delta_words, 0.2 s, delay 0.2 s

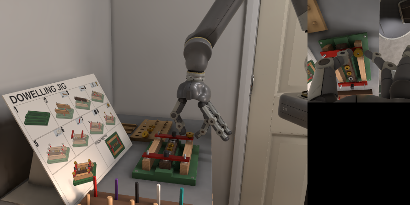R 132 296 851, -3 100 1, 91 3 -41, 30, tips 0 -28 176, 30 122 159, 0 26 178, -30 122 159. Base. Camera 1243, 0 23 97, 100 -2 0

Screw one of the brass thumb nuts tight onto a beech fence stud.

R right 0 tipnear 1 cw 10 close 22t500505499i500497503m500493498r500497503 B500500500
